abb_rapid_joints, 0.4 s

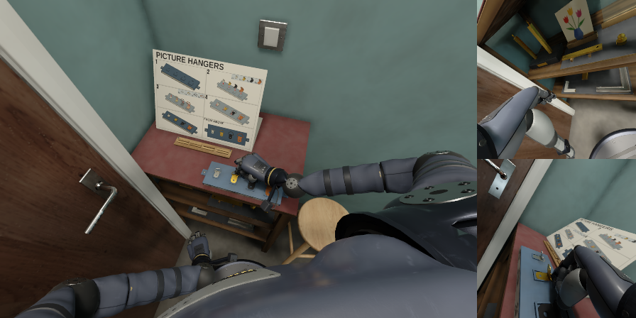R joints 23 57 -78 107 -66 -28 123, 450 -154 888, 44 33 -83, 75 38 55, 0, tips 21 44 80, 17 46 124, 6 44 74, -10 40 66, -22 38 60. L joints 27 14 -114 72 -16 -64 121, 291 45 641, 0 0 -100, -100 0 0, 96, tips 15 12 123, 21 -106 124, 4 -106 125, -13 -107 122, -28 -104 102. Torso joints 838. Base. Head -21 57. Camera 115 -25 1535, 50 -20 -84, -37 -93 0
T_ROB_R: MoveAbsJ [23.3,56.9,-77.9,106.6,-66.3,-27.7,122.7], vmax, fine, tool0;
T_ROB_R: g_MoveTo 0.0;
T_ROB_R: Set_thumb [21.3,44.0,80.4];
T_ROB_R: Set_index [17.4,46.5,124.1];
T_ROB_R: Set_middle [6.0,43.6,74.3];
T_ROB_R: Set_ring [-10.2,40.3,66.2];
T_ROB_R: Set_little [-22.0,38.5,59.5];
T_ROB_L: MoveAbsJ [27.2,14.0,-114.1,72.0,-16.2,-64.0,121.5], vmax, fine, tool0;
T_ROB_L: g_MoveTo 96.0;
T_ROB_L: Set_thumb [15.1,12.0,123.1];
T_ROB_L: Set_index [21.1,-105.7,124.2];
T_ROB_L: Set_middle [4.0,-106.2,125.3];
T_ROB_L: Set_ring [-12.5,-106.9,121.5];
T_ROB_L: Set_little [-28.1,-104.4,102.2];
Set_torso [837.9];
Set_base [0.0,0.0,0.0];
Set_head [-21.5,57.5];

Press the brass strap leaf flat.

T_ROB_R: MoveAbsJ [24.2,58.7,-78.6,111.4,-60.4,-29.3,116.8], vmax, fine, tool0;
T_ROB_R: Set_thumb [20.6,43.8,80.7];
T_ROB_R: Set_index [17.3,47.6,124.8];
T_ROB_R: Set_ring [-10.2,40.3,66.1];
T_ROB_R: Set_little [-22.2,39.1,60.0];
Set_base [0.1,0.0,0.0];
Set_head [-21.4,57.4];
